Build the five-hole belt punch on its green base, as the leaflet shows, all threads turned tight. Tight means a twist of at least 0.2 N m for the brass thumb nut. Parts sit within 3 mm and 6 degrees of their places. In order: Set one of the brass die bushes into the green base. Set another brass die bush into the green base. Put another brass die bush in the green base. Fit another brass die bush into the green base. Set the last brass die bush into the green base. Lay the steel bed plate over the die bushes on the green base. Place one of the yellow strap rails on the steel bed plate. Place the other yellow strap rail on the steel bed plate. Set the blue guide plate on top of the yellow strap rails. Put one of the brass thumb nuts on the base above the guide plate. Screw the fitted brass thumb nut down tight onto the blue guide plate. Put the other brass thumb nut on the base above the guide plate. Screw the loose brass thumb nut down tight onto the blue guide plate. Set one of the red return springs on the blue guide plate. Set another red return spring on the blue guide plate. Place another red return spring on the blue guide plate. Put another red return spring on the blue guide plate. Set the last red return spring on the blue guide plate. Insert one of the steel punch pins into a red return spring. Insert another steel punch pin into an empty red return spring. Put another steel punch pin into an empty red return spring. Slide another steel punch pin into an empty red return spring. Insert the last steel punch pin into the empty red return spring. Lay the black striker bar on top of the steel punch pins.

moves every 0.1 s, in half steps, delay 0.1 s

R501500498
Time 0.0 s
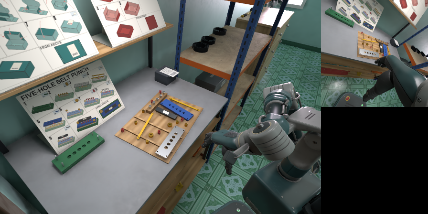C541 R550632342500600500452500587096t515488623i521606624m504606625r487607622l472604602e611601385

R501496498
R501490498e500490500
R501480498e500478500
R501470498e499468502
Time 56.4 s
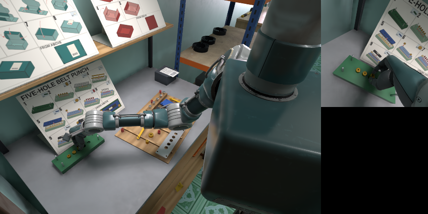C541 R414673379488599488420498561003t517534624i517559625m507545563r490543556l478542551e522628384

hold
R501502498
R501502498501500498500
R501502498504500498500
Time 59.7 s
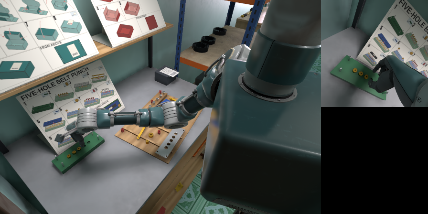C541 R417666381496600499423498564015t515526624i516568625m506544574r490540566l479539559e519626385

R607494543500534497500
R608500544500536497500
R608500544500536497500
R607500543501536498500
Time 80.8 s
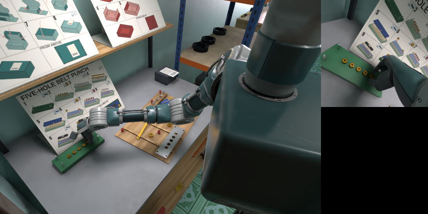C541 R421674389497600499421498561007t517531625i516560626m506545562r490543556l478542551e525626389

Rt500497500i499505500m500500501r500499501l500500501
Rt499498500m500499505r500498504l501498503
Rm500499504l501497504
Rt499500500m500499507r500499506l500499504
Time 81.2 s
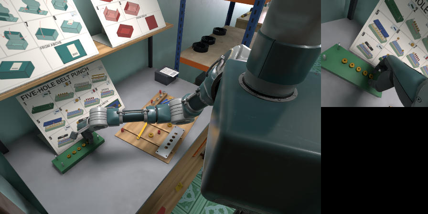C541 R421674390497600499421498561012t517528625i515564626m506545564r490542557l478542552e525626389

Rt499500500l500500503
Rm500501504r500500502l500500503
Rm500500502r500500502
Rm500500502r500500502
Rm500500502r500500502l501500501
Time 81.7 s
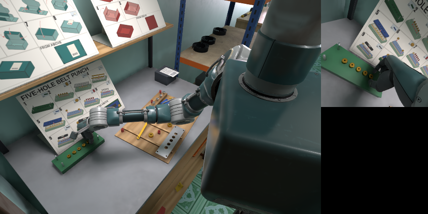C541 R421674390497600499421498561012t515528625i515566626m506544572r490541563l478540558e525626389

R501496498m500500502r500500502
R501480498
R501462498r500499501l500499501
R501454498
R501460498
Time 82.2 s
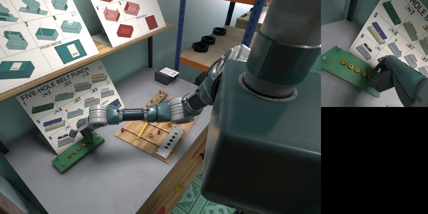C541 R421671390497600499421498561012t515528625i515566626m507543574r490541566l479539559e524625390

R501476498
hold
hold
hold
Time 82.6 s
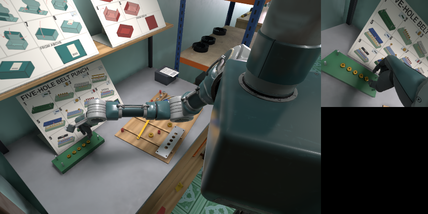C541 R421665390497600499421498561012t515528625i515566626m507543574r490540566l478539560e524625391

Rt499496501i500506501m499500505
Rt499484502i501517502m499504521
Rt500471501i503528501m498525543
Rt501469498i507530498m499549544
Rt501476496i506522496m500550526
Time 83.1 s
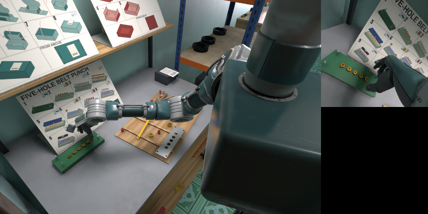C541 R421665390497600499421498561052t515506627i517589628m504556610r490540566l478539560e524625391

Rt500487497i506511497m502538507
Rm502519500
hold
hold
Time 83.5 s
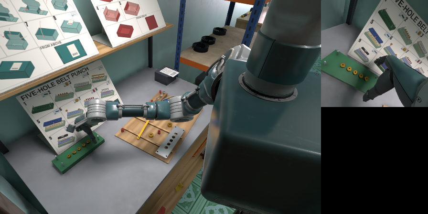C541 R421665390497600499421498561096t515488623i524605624m506603625r490540566l478539560e524625391

R518480498500498500500t500502501i500493501m500497500
R540464499t500508501i500488501m500491500
R570474500500498500500t500512501i500486501m500488500e559496534
R595494503501496498500t500513501i500494500m500488500
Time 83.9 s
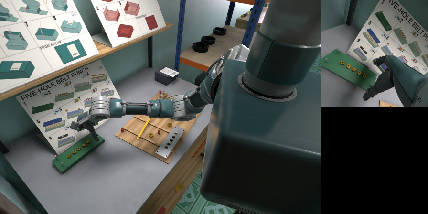C541 R426661390497600499420498560091t515492624i524595625m506599625r490540566l478539560e527625393

R607504504501496498500i500496500m500495500
R608504502501496498500m500497500
R608506502501496498500t500495499i500497500m500497500
R608506502500496497500t500506501i499493501m500492500r500501498l501501498
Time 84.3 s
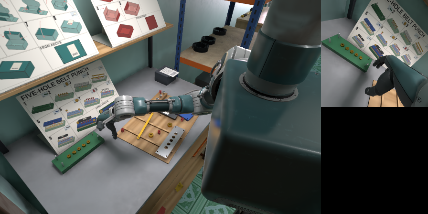C541 R449662391498600499418498558072t515503625i524590625m506591625r490540566l478539560e547623400

R607506504500496497500t500500499i499500500m500499500r500501500l501500500e601456534
R607506504501496498500t500509500i500497500m500497500r500500499l501500499e600444535
R605506503501496498500t500495499i500504500m500504500r500500501l500500501
R607506501501496498500t500499500i500502500m500502500
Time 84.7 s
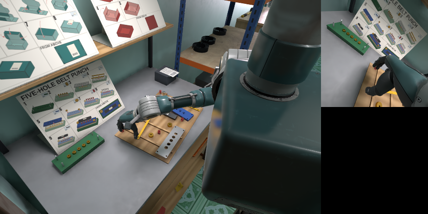C541 R472663392499600499417499555065t515507625i523586626m506587625r490540565l479539559e568615407

R608506502501496498500t500497499i500503500m500503500r500500501
R607506504500496497500
R605506503500496497500e572398523
R603506503501496498500e559390524
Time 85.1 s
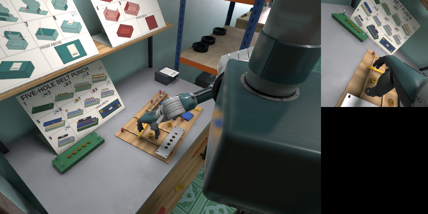C541 R494664393500600499415500553071t515504624i523589626m506590625r490540566l479539559e588598412

R601508502501496498500e552398512
R598512500500496497500e557418491
R576526499e549460476
R546542500e532498476
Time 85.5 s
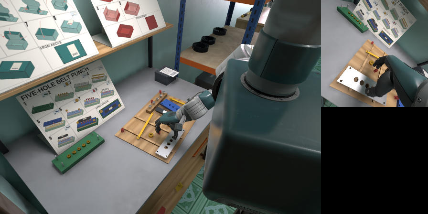C541 R514666394500600499414501550071t515504624i523589626m506590625r490540566l479539559e600578414

R518534498501500498500
R503516500
hold
hold
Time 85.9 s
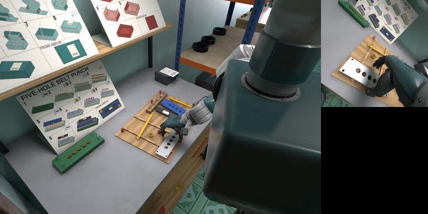C541 R518671394501600499413501550071t515504624i523589626m506590625r490540566l479539560e604579410

hold
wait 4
R498518499
R500532497
R500534497
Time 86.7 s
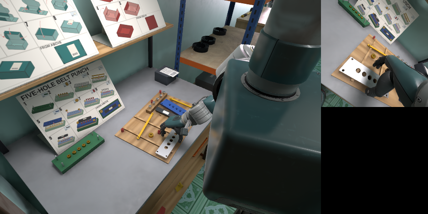C541 R518673394501600499414501550071t515504624i523589626m506590625r490540566l479539560e604580410

R500528497
R498516499
hold
hold
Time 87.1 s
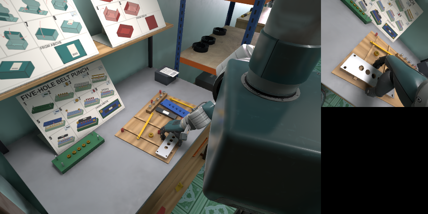C541 R518678394501600499414501550071t515504624i523589626m506590625r490540566l479539560e604585407

Rt500504500i500499500m500497500
R500500497t500507500i500497500m500495500
Rm500495500
Rt500505500i500496500m500495500
Rt500505500i500497500m500495500
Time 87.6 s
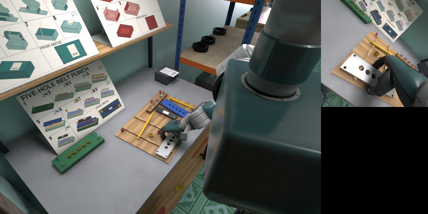C541 R518678394501600499414501550062t515509624i523587626m506585625r490540566l479539560e604585407

Ri500496500m500495500
Rt500499500i500496500m500499500
Rt500499500i500496500m500501500
Ri500496500
Rt500507500i500498500m500496500
Rt501521498i500493499m500490498r500500497l500500498
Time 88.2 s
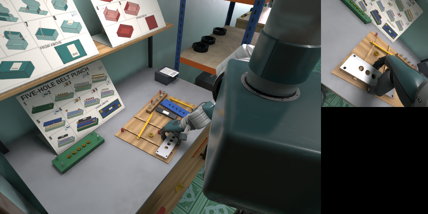C541 R518678394501600499414501550057t515510624i523581626m506583625r490540566l479539560e604585407

Rt502532494i499486498m500485496l501500497
Rt503534492i499484497m499484495r500500497
Rt503534491i499483497m499482495r500500497l501501497
Rr500500497
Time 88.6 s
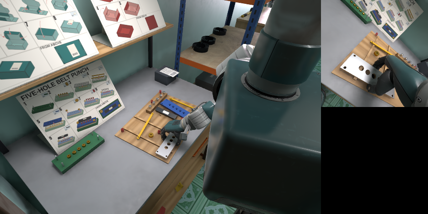C541 R518678394501600499414501550052t515514624i524581625m506581625r490540563l479539557e604585407

Rr500500497l500500498
Rr500500497l500500498
R498496499
R498476499r500501497l500501498
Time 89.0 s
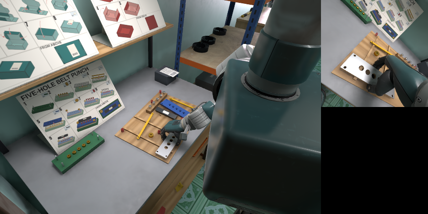C541 R518678394501600499414501550052t515514624i524581625m506581625r490540559l479540554e604585407

R497454498e494460523
R484434491e484456530
R466428486m500483496r500501499l500501499e477470530
R443448477500502500500e459510527
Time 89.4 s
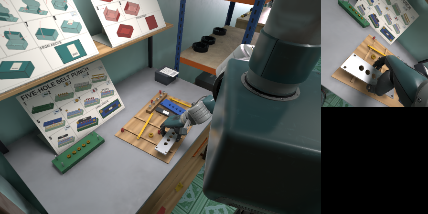C541 R516669393501600499414501550052t516514624i524581625m506581625r490541557l478541552e603580411

R426474473e447552517
R417490472502504501500t502534492r499501499e448584498
R416492470e448594483
R415492468e444596475
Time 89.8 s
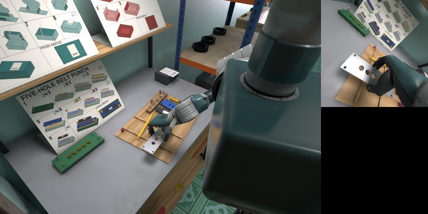C541 R501665388501600500415501552052t515514624i524581625m507581625r490542556l478542551e594589414

R414492469500502500500e436590473
R415492472499504502500e431582469
R413490474e427574468
R415492475500502503500e424564469
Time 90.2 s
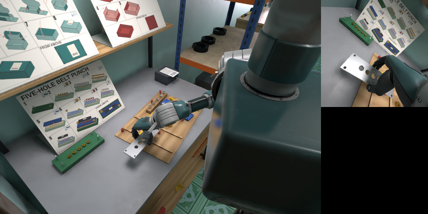C541 R484664383501600500416501554052t515514624i524580625m507581625r490542556l478542551e581610407

R416490478502504501500e419554470
R415490482e417546472
R414492484e416538473
R413494488499504502500e418528474
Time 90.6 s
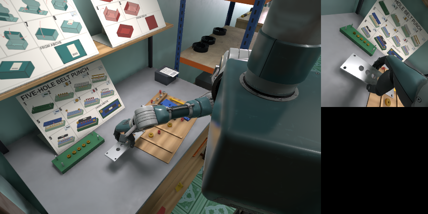C541 R465663379501600500417500555052t515514624i524580625m507581625r490542556l478542551e563622400

R414492491
R416492495
R415492496502502501500
R415494499502504501500
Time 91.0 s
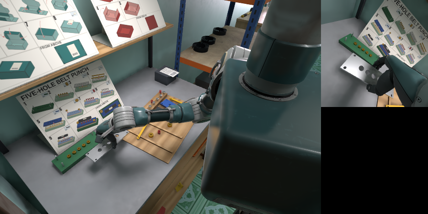C541 R449663377501600500418501557052t515514624i524580625m507581625r490542556l478542551e546628394

R415494499502504501500
R415494499500504503500
R414492501
R417492500500502503500t504534491i498483497r500501500
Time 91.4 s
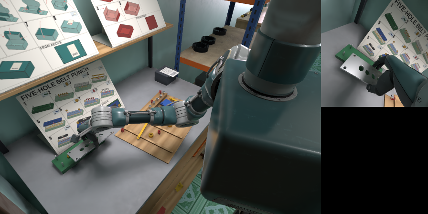C541 R428663378500600500420500559052t515514624i524580625m507581625r490542556l478542551e529628388

R424494501500504500500e429480482
R447504499
R468514500
R488512499
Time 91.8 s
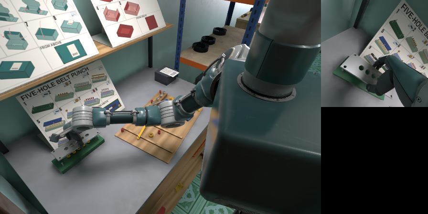C541 R414665378501600500421501561052t517514624i524581625m507581625r490543556l478542551e515625383

hold
hold
hold
R502494497502500501500
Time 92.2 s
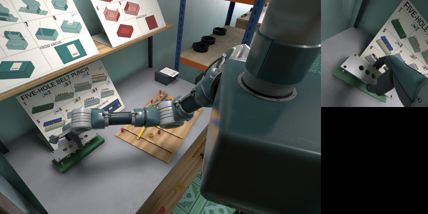C541 R413666379500600500421500561052t517514624i524581625m507580625r490543556l478542551e513625382

Rt501534491
R502496497503498500500
R502500497506496499500
R503502500507496500500
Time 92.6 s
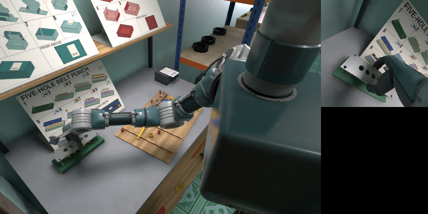C541 R413666379500600502420499560052t516514624i524580625m507581625r490543556l478542551e514625382

R503502500
R504502498
R502500497
R501500496
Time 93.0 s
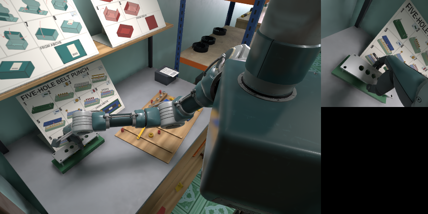C541 R413668379500600504419497559052t516514624i524580625m507581625r490543556l478542551e514625383

R500500497
R500500497
R501500498
R501500498500500500500
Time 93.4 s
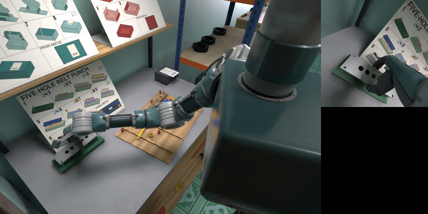C541 R413669379500600504419498559052t516514624i524580625m507581625r490543556l478542551e514625382

R501502498
R502502497
R504502498
R502504497
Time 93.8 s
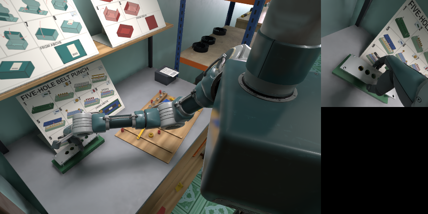C541 R413670379500600504419498559052t516514624i524581625m507581625r490543556l478542551e514625382

R501502498
R501498498
hold
hold
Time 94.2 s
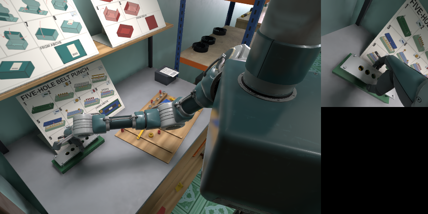C541 R413671379500600504419498559052t516514624i523580625m507581625r490543556l478542551e514625382

hold
hold
hold
R503492500
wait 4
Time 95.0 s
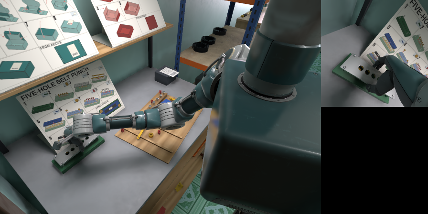C541 R413671379500600504419498559052t516514624i524580625m507580625r490543556l478542551e514625382

R503496500t500534491
R504496498500498500500
R505496496
R502494497
R500494497
R498494499
